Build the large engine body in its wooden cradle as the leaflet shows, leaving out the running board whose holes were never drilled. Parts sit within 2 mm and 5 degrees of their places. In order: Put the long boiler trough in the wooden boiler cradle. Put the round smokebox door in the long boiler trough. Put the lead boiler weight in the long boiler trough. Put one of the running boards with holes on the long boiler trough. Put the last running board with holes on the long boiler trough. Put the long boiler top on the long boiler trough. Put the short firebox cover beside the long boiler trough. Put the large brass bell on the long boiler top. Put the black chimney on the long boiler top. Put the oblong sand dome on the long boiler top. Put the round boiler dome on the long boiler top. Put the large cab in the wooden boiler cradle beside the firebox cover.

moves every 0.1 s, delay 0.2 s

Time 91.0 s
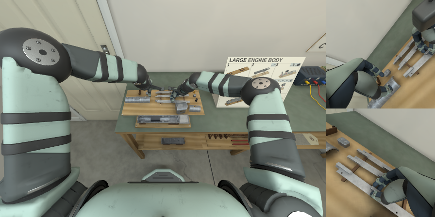C555 R517642368466591478502525597011t513525605i521548606m505549604r492536548e574561307 L482618362500600500501500400016t512481605i513441606m506463562r492466556e446527294 E500555

Rr500499504
Rr500499504
hold
Rm499500500
R499498499m500498500
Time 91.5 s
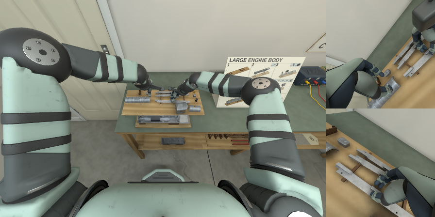C555 R517642368466591478503525597016t513525604i520553605m505556605r492534554e574561306 L482618362500600500501500400016t512481605i513441606m506463562r492466556e446527294 E500555

R499493499
R499487500500500499500t500498500i500502500m500499500
R499488504501498495500
R498492509501496490500
R497495513502496486500
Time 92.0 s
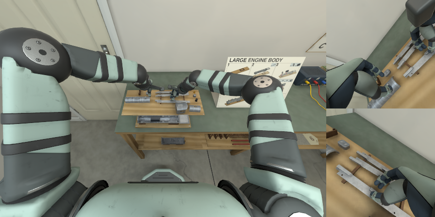C555 R517638368468592477503525597016t513525604i520553605m505554605r492533556e573560306 L482618362500600500501500400016t512481605i513441606m506463562r492466556e446527294 E500555

R496497515502495484500
R496498515502495484500
R497498513502495485500
R498500508501497490500
R499502503501499496500
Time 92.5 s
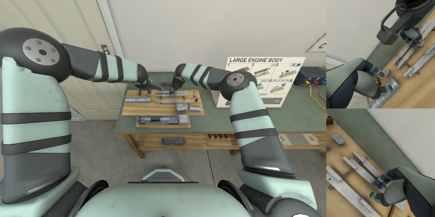C555 R516637376494597478500522598018t513524604i520555605m505555605r492533556e556557308 L482618362500600500501500400016t512481605i513441606m506463562r492466556e446527294 E500555

hold
R502501499
R501500499500500500500
hold
R500499498
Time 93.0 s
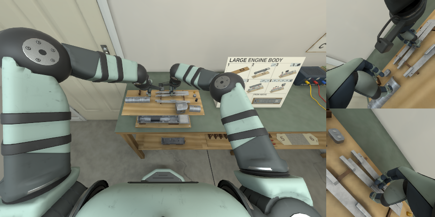C555 R516638378501598479500521598018t513524604i520555605m505555605r492533556e548559308 L482618362500600500501500400016t512481605i513441606m506463562r492466556e446527294 E500555

R501500498
R501503498
R501506497
R500504495
R500502494
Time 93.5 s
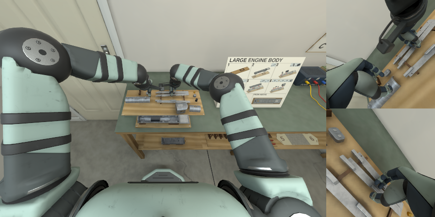C555 R516639378501598479500521598018t513524604i520555605m505555605r492533556e548559308 L482618362500600500501500400016t512481605i513441606m506463562r492466556e446527294 E500555

R500501492
R501500491e504504502
R501500492e504503501
R501499493
R500496495
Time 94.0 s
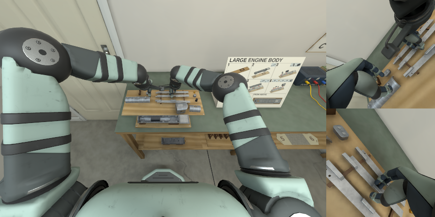C555 R516640375501598479500521598019t513524604i520555605m505555605r492533556e551559309 L482618362500600500501500400016t512481605i513441606m506463562r492466556e446527294 E500555

R500492498
R501482499
R504474498
R516476493503500500500
R529483488507500500500
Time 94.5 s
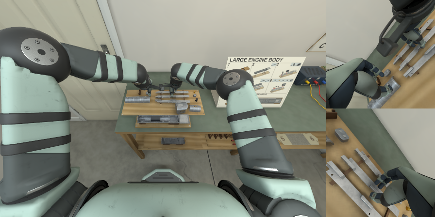C555 R517634374501598479500521598019t513524604i520555605m505555605r492533556e552556308 L482618362500600500501500400016t512481605i513441606m506463562r492466556e446527294 E500555

R538488486509500501500
R540492485509500501500
R540494484509501500500e547494485
R536494485509501500500
R522496490
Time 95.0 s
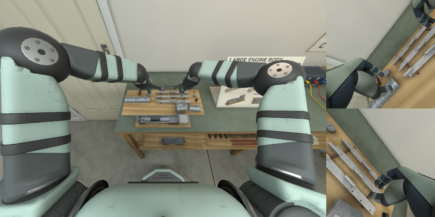C555 R533627368501600493500507600019t513524604i520555605m505555605r492533556e571546303 L482618362500600500501500400016t512481605i513441606m506463562r492466556e446527294 E500555

R507498496502500500500
hold
hold
R499500499
Rt500497501i500505501m500497498
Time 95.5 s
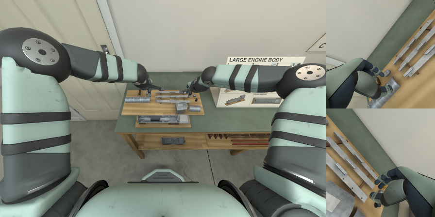C555 R541626366501600500500500600019t513524604i520555605m505555605r492533556e583545298 L482618362500600500501500400016t512481605i513441606m506463562r492466556e446527294 E500555

Rt499486502i498516502m499487488
Rt499475501i496527501m499481472
Rt500470498i494528497m500485466
Ri495519496m501494472
Rt501487497i496509497m501501484
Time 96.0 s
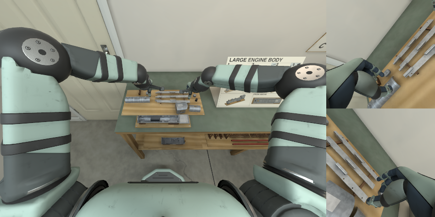C555 R541626365501600500500500600037t512507606i518575608m504539586r492533556e583545298 L482618362500600500501500400016t512481605i513441606m506463562r492466556e446527294 E500555

Rm501501492
hold
Rt500499500
hold
R500501498t500507502i500498501 L502502500
R502509496501501500500t500511501i500495501 L513513504502501500500
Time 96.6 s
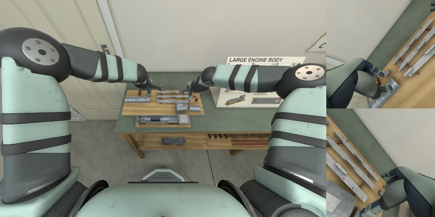C555 R541626365501600500500500600061t513489603i513589604m505537563r492533556e583545298 L482618362500600500501500400016t512481605i513441606m506463562r492466556e446527294 E500555

R504518495501502499500t500512501i500491501 L523524507503502500500
R503523497t500509500i500490501 L525530508504502500500
R501522499i500490500 L521529507
R499515499i500490500 L512527503502501500500
R499508498t500503498i500489500 L503523499
